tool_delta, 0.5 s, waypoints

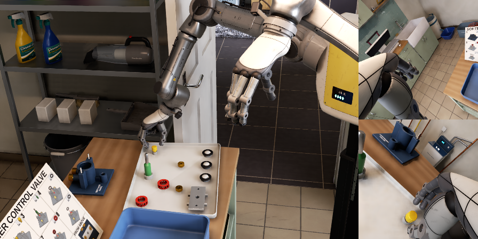R -157 1044 1635, 0 100 0, -100 0 -8, 40, tips 14 22 134, 25 78 135, 6 79 135, -11 43 71. L 122 470 867, 0 100 0, 70 0 71, 104, tips 9 10 133, 25 -112 135, 7 -113 135, -11 -113 131. Base. Camera 1096, -3 50 87, 100 5 0

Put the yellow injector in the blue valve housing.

R500500517500500500500t500500500i500500500m500500500r500500500 L500500500500500500500 B500500500
